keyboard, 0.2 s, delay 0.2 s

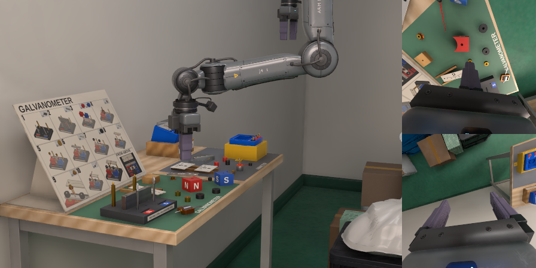R 362 25 2383, 0 100 0, -50 0 -87, 94. L -41 342 1535, 0 100 0, 42 0 -91, 0. Base. Camera 452, 0 18 98, 100 -1 0

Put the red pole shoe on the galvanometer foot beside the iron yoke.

L> d5 f15 w11 q3 z57
